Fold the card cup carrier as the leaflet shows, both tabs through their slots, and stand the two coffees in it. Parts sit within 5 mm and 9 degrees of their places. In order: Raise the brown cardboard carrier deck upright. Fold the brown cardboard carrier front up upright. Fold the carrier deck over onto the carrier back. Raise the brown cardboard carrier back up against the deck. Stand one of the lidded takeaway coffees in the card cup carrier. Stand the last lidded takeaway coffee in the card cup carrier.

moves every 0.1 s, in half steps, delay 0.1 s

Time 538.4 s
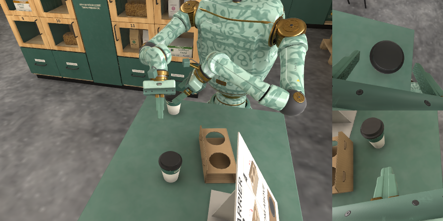C539 R484638409500574433400500500000e471624512 L500648456434573518526500597105e598631417

L479524508
L487514506
L493506503
hold
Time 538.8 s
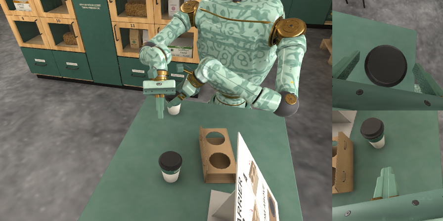C539 R484638409500574433400500499000e471624512 L496652457434573518526500597105e596633419

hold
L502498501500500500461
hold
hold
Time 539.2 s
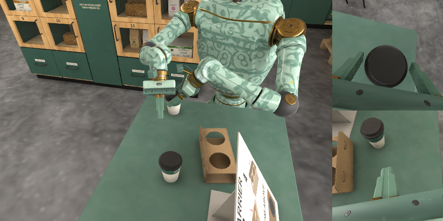C539 R484638409500574433400500499000e471624512 L496652457434573518526500597073e596633419

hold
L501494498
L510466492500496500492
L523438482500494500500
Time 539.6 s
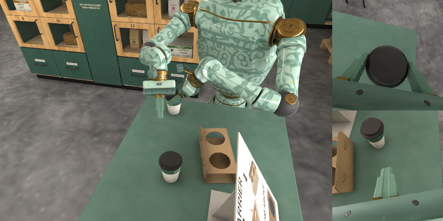C539 R484638409500574433400500499000e471624512 L497649456434573517525500597074e596632418

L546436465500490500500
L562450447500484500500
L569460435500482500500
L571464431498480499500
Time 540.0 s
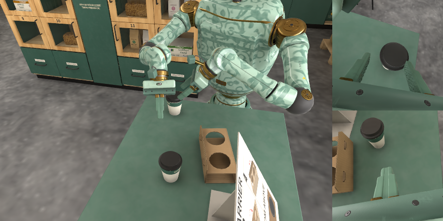C539 R484638409501574433400500499000e471624512 L509637446432572510514500599065e608625413

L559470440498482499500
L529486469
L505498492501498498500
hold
